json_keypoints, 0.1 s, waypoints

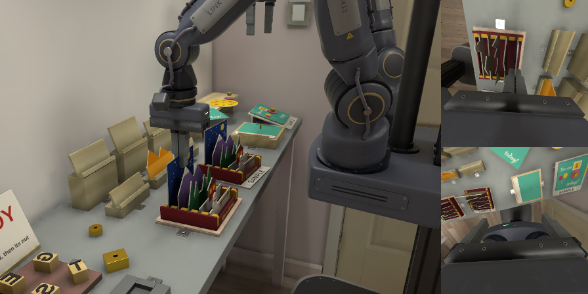R 373 -13 1151, 0 0 -100, 0 -100 0, 110. L 355 407 911, 0 0 -100, 99 15 0, 1. Camera -55 980 1203, 45 -82 -35, -87 -49 1
{"right": {"points": [373.1, -13.2, 1270.7, 372.9, 51.6, 1150.6, 372.8, -78.4, 1150.8]}, "left": {"points": [354.4, 406.7, 1030.6, 365.2, 408.3, 910.7, 344.5, 405.1, 910.6]}}

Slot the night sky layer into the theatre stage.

{"right": {"points": [373.3, -12.9, 1270.6, 373.2, 52.0, 1150.5, 373.1, -78.0, 1150.6]}, "left": {"points": [354.0, 408.9, 1029.5, 369.7, 409.6, 909.6, 340.1, 405.0, 909.5]}}
